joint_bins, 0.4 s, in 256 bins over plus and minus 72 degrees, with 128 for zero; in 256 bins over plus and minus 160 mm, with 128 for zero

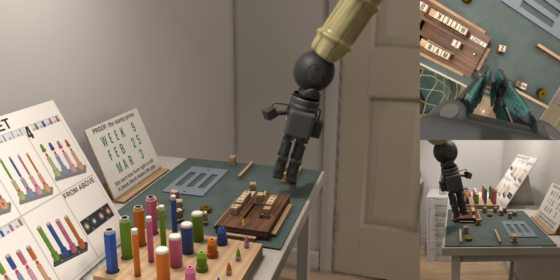R joints 136 6 27 117 -48 -19 8, 662 2 845, 15 19 -97, 79 -62 0, 14. Torso joints 559. Camera -220 688 1236, 84 -47 -27, -49 -87 -3

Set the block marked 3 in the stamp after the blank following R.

122 139 148 128 121 110 97 27 128
